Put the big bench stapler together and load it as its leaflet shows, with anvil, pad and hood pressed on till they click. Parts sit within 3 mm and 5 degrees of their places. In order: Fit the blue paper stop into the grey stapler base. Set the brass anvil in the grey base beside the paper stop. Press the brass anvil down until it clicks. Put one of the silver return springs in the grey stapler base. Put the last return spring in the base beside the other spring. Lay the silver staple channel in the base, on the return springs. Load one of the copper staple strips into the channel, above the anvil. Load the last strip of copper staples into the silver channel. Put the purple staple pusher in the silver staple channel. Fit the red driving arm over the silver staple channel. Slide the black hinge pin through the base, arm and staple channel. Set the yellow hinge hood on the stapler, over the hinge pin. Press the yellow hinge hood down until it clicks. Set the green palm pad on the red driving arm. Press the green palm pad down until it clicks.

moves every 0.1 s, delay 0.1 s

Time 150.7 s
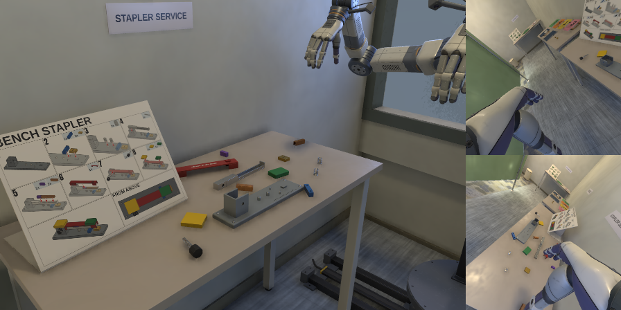C523 R576553577500600500429500429096t515488623i521606624m504606625r487607622l472604602e628561642 L609547447500600500571500571096t515512623i521394624m504394625r487393622l472396602e699528435

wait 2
Li501500500r500511501l500502501
Li502500500m501500500r500542494l502524507
Li502500500m502500500r502563467l506554496
Lr503550448l507560468
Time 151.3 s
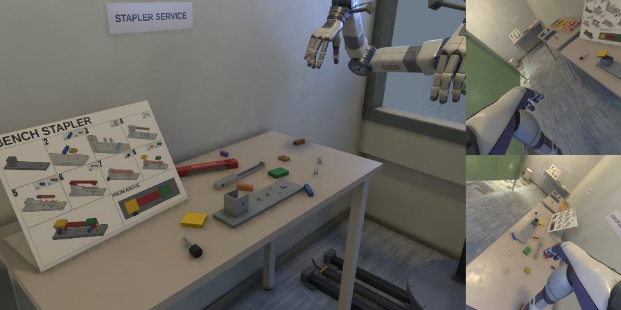C523 R576553577500600500429500429096t515488623i521606624m504606625r487607622l472604602e628561642 L609547447500600500571500571096t515512623i522395624m505394625r487424620l473412608e699528435

Ll505537455
Ll501510466
Ll500500486
Lr500499495l500499494
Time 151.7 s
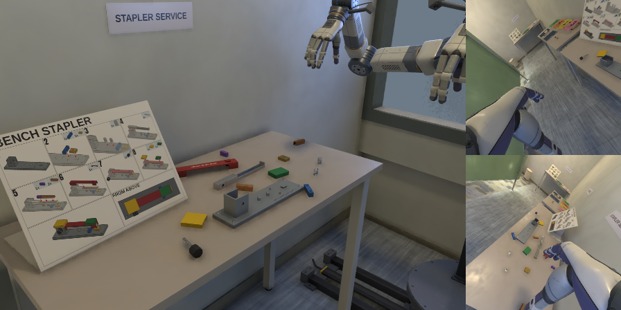C523 R576553577500600500429500429096t515488623i521606624m504606625r487607622l472604602e628561642 L609547447500600500571500571096t515512623i523394624m506394625r490461571l478462564e699528435

R500498500 L500498500
R500492500e500492500 L500492500e500492500
R500484500e500483500 L500484500e500483500
R500476500e499477500 L500476500e500477500
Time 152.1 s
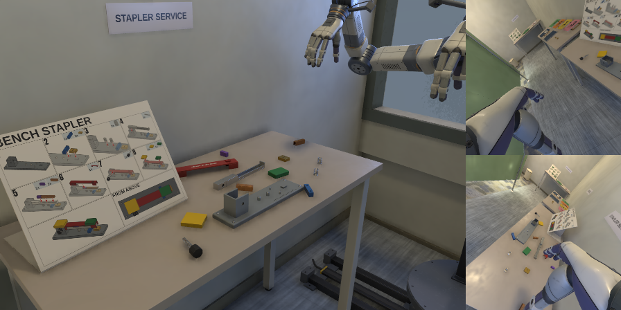C523 R576551577500600500429500429096t515488623i521606624m504606625r487607622l472604602e628560642 L609544447500600500571500571096t515512623i523394624m506394625r490460566l479461560e699527435

R501472500e497475498 L501472500e499475501
R500473500e498475499 L500472500e499475501
R500475500e500476500 L500475500e500475501
R500478500e500478500 L500479500e500478500
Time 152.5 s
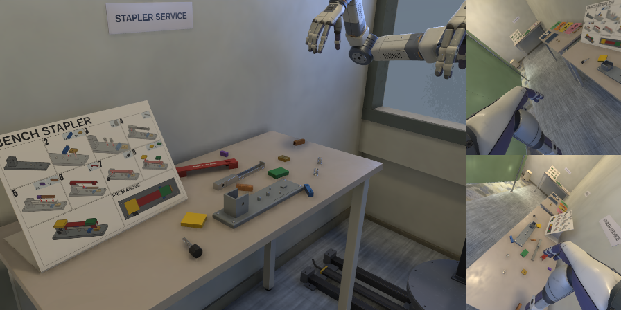C523 R576540577500600500429500429096t515488623i521606624m504606625r487607622l472604602e627550642 L609533447500600500571500571096t515512623i523394624m506394625r490460566l479461560e698517436

R500479500e500479500 L500480500e500479500
R500480500e501480500 L500480500e500480500
R500480500e501480500 L500480500e500480500
R500483500e502481501 L500483500e500481499
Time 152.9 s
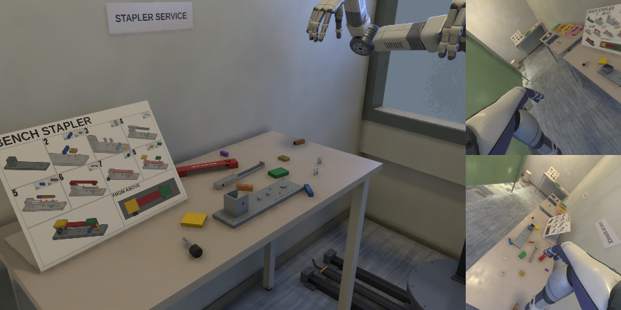C523 R576531577500600500429500429096t515488623i521606624m504606625r487607622l472604602e627541642 L609525447500600500571500571096t515512623i523394624m506394625r490460566l479461560e698508436

R500489500e503485502 L500489500e501485498
R500496500 L500496500
hold
hold
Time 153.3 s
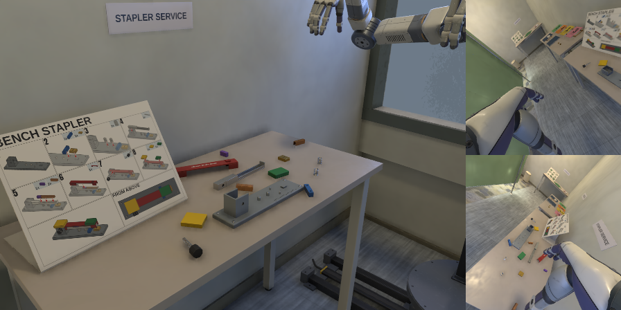C523 R576527577500600500429500429096t515488623i521606624m504606625r487607622l472604602e628535642 L609521447500600500571500571096t515512623i523394624m506394625r490460566l479461560e699502435

hold
hold
R503504501 L500502500t500496501i500506501m500505500
R506510503500499500500 L500507499500501500500t500488501i500515501m500512500
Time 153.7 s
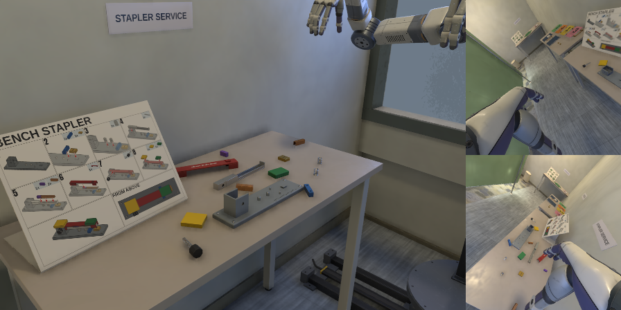C523 R576527577500600500429500429096t515488623i521606624m504606625r487607622l472604602e628535642 L609521447500600500571500571096t515512623i523395624m506394625r490460566l479461560e699502435

R510520505 L500514497t500488501i501514501m500512500
R514527506500498500500 L500519496500502500500t500487500i501511500m500512500
R519536508500498500500 L500525495500503500500t500488500i500511500m500512500
R522541510500498500500e537529510 L501528494500503500500t500487500i500511500m500512500
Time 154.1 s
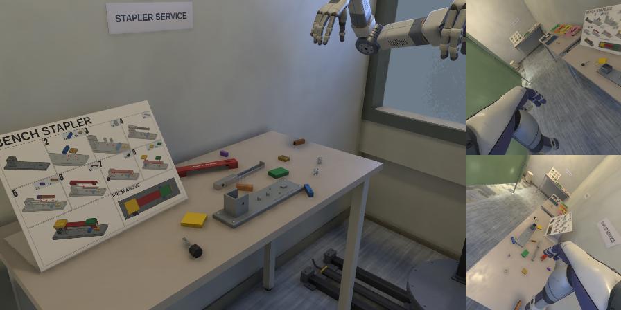C523 R581536579500600500431500428096t515488623i521606624m504606625r487607622l472604602e634541644 L608527446500600500572500569071t515497624i524412626m506409625r490460566l479461560e699506434

R525546511500498500500e544532509 L501532493500503500500t500487500i500511500m500512500
R527548512500497500500e548533506 L501534493500504500500t500489500i500512500m500512500
R527549512500497500500e551533503 L501535493500504500500t500490500i500507500m500512500
R526549512500497500500e553530500 L500534493500504500500t500492500i500506500m500505500
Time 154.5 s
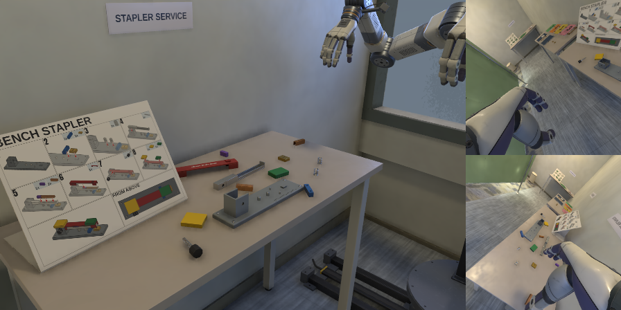C523 R591555584499600500433500425096t515488623i521606624m504606625r487607622l472604602e651554648 L609541443500600500576500565040t515482624i524427626m506425625r490460566l479461560e702513430

R526549512500497499500e554527496 L500534493500503500500t500497500m500504500
R527549511500497499500e556525492 L500535494500503500500t500497500i500503500
R527549511500497500500e557522489 L500534493500504500500t501490497i499507498m500507498r500500499l500500499
R526549511500497500500e554527480 L500534493500504500500t500499500i500501500m500501500r499500500
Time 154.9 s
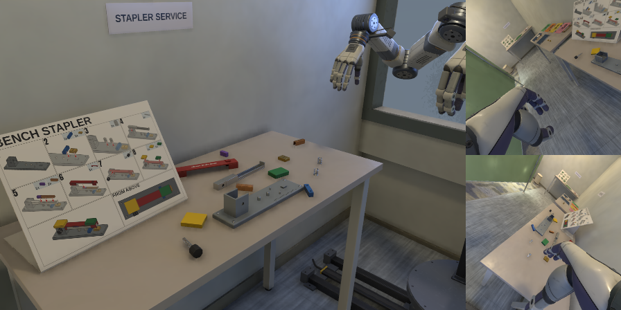C523 R602576589500600500436500423096t515488623i521606624m504606625r487607622l472604602e673566646 L609555441500600500579500562029t515475624i524432626m506431625r490460566l479461560e705521427

R526550509500497500500e551531471 L501535493500504500500r499500500
R526551507500497500500e551524470 L500534493500503501500t499504501r500500501
R526550506500497500500e549512474 L500534492500503501500l501500500
R526550506500497500500 L501534493500504500500
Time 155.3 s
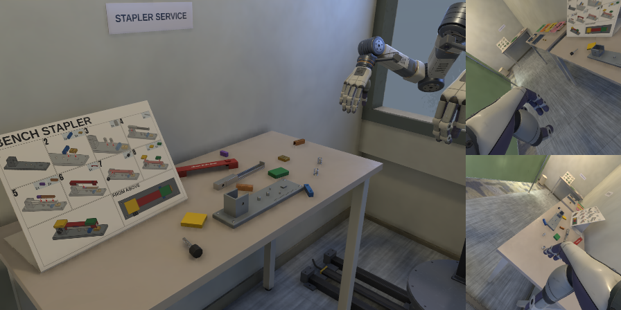C523 R613597592500600500440500420096t515488623i521606624m504606625r487607622l472604602e695576636 L609569438500600500582500557028t515475624i524432626m506432625r490460566l478461559e708529425

R526550505500497500500e542497482 L501534493500504500500
R526550504500497500500e537495484 L500534493500503500500
R526551503500497500500e533497481 L500535493500503500500r500500499
R525551502500497500500 L500535494500504500500
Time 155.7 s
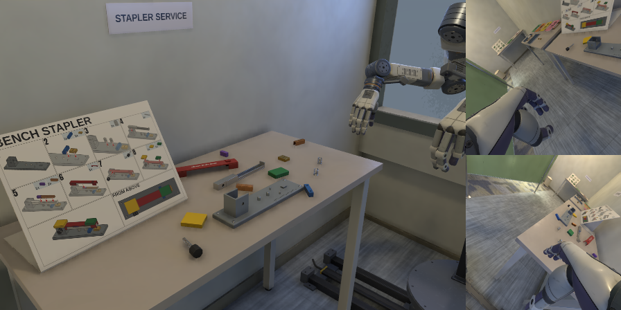C523 R624617594500600500443500418096t515488623i521606624m504606625r487607622l472604602e713577628 L609583435500600500585500553028t515475624i524432626m506432625r490460567l479461559e710537425

R525551502500497500500e523496485 L500534493500504500500
R526551502500497500500e518489496 L500535493500504500500
R526550503e512485504 L501534493500503500500
R523546503500498500500e505485510 L500531494500503500500
